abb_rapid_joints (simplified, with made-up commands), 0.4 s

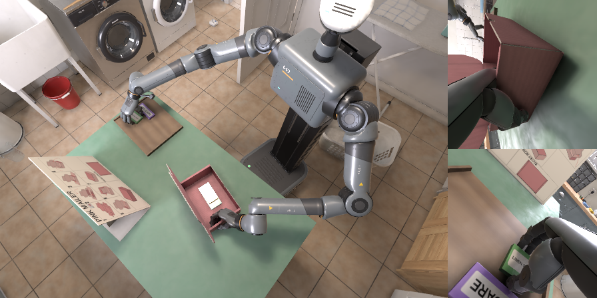R joints 39 50 -26 41 80 -46 -41, 660 -539 24, 3 -7 -100, 96 27 1, 50, tips 17 8 124, 26 75 125, 6 75 125, -15 73 121. L joints 27 51 -45 96 71 -33 -77, 624 180 28, 63 2 -77, 4 100 6, 4, tips 13 -41 122, 25 -61 123, 6 -61 124, -14 -61 121. Torso joints 758. Base. Camera 687 313 1124, -25 -35 -91, -80 59 -1
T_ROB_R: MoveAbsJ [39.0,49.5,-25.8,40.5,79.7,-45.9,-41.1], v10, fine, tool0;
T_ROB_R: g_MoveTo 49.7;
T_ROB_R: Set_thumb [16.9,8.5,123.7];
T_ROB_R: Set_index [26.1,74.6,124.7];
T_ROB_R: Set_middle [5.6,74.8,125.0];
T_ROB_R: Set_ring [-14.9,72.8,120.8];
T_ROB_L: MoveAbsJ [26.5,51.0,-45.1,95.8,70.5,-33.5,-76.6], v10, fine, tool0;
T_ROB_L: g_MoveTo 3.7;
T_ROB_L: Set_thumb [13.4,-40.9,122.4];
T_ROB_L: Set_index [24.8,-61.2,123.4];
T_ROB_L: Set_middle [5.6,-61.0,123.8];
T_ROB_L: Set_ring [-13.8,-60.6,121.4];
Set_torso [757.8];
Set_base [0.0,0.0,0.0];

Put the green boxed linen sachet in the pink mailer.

T_ROB_R: MoveAbsJ [37.5,51.3,-25.5,44.8,78.8,-46.7,-38.1], v50, fine, tool0;
T_ROB_R: g_MoveTo 31.7;
T_ROB_R: Set_thumb [17.9,32.2,120.6];
T_ROB_R: Set_index [25.0,64.2,122.5];
T_ROB_R: Set_middle [5.6,67.3,122.6];
T_ROB_R: Set_ring [-14.9,70.6,120.8];
T_ROB_L: MoveAbsJ [26.5,50.5,-45.6,94.8,70.7,-33.3,-77.3], v20, fine, tool0;
T_ROB_L: g_MoveTo 0.0;
T_ROB_L: Set_thumb [20.4,-67.9,109.4];
T_ROB_L: Set_index [23.8,-47.0,118.3];
T_ROB_L: Set_middle [5.6,-52.0,120.3];
T_ROB_L: Set_ring [-13.8,-56.8,120.4];
